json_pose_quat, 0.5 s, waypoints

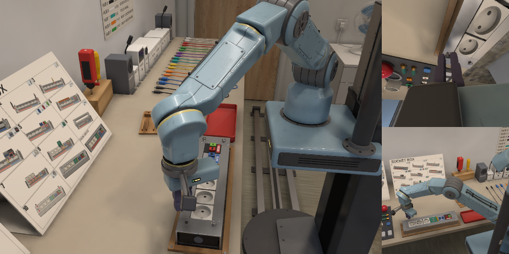R 410 541 929, 0 -1 -100, -86 -50 1, 9. Base. Camera 331 1052 1405, 10 -86 -50, -99 -12 1
{"arm": {"position": [0.410, 0.541, 0.929], "rotation": [0.004, 0.867, -0.498, 0.000], "gripper": 0.009}, "base": [0.000, 0.000, 0.000]}

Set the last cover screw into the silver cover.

{"arm": {"position": [0.400, 0.560, 0.922], "rotation": [0.000, 0.859, -0.512, 0.000], "gripper": 0.000}}
